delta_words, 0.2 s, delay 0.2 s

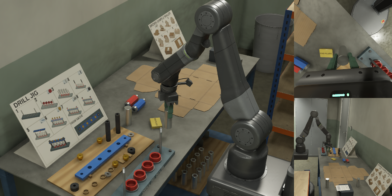R 93 1026 1529, 0 100 0, 27 0 -96, 33. Base. Camera 1147, 0 53 85, 100 0 0

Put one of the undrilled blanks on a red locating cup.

R left 71 up 9 near 92 tipaway 0 close 14 B500500500
